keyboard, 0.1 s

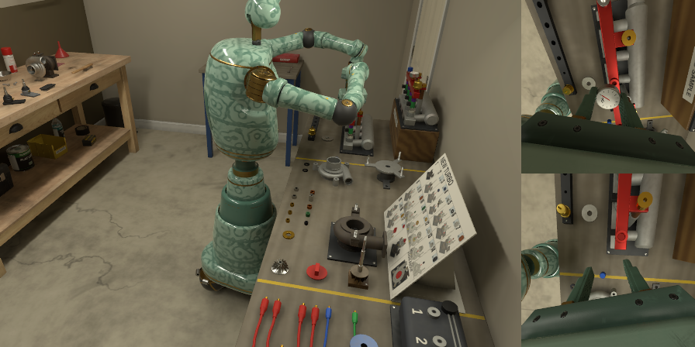R 389 652 1637, -2 97 26, 100 0 5, 53. L 440 627 1835, -1 100 -1, 83 1 -56, 39. Base. Camera 851, 0 50 86, 100 0 0

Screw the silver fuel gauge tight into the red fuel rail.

L> d4 r2 s1 x10
